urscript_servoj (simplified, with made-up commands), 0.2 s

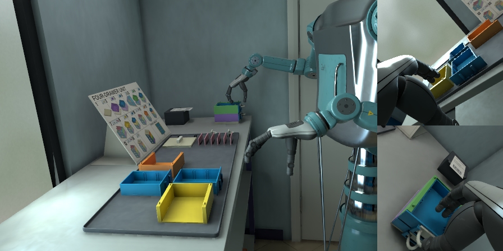R joints -22 52 43 105 55 -70 4, 357 -591 913, -4 -2 -100, 96 -29 -3, 52, tips 15 13 124, 22 80 125, 4 80 125. L joints -22 20 -5 141 -7 -51 24, 388 243 883, 42 0 -91, -91 0 -42, 96, tips 15 12 123, 21 -106 124, 4 -106 125. Torso joints 316. Base. Camera 550 993 1184, 5 -97 -23, -100 -2 -9
right: servoj([-0.3837, 0.9060, 0.7512, 1.8274, 0.9682, -1.2176, 0.0673])
right: rq_move(118)
right: set_thumb([0.015, 0.013, 0.124])
right: set_index([0.022, 0.080, 0.125])
right: set_middle([0.004, 0.080, 0.125])
left: servoj([-0.3793, 0.3473, -0.0866, 2.4577, -0.1189, -0.8843, 0.4200])
left: rq_move(0)
left: set_thumb([0.015, 0.012, 0.123])
left: set_index([0.021, -0.106, 0.124])
left: set_middle([0.004, -0.106, 0.125])
set_torso([0.316])
set_base([0.000, 0.000, 0.0000])

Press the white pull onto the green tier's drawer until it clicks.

right: servoj([-0.3342, 0.9808, 0.6765, 1.7595, 1.0021, -1.2584, 0.0926])
right: rq_move(109)
right: set_thumb([0.015, 0.012, 0.124])
right: set_index([0.021, 0.081, 0.125])
right: set_middle([0.004, 0.082, 0.125])
set_base([0.000, 0.000, -0.0001])
